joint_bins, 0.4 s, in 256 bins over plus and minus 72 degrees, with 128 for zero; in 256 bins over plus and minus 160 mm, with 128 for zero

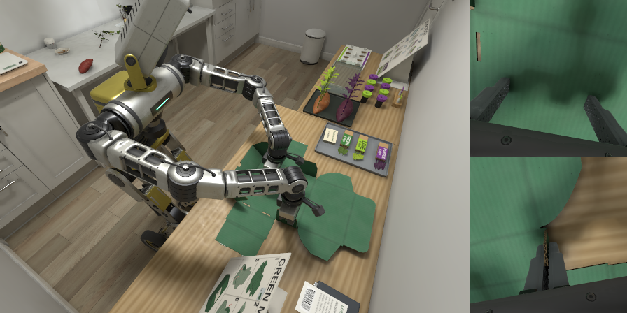R joints 88 7 -99 41 -90 76 -141, 629 -99 815, 16 -1 -99, -8 -100 0, 3. L joints 79 18 -87 74 80 -87 49, 512 65 785, 1 0 -100, -12 -99 0, 99. Torso joints 313. Base. Camera 601 -515 1552, -26 61 -75, 92 40 1

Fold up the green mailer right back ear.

136 144 122 168 128 126 152 8 128 128 128 128 128 128 128 232 129 128 128 128
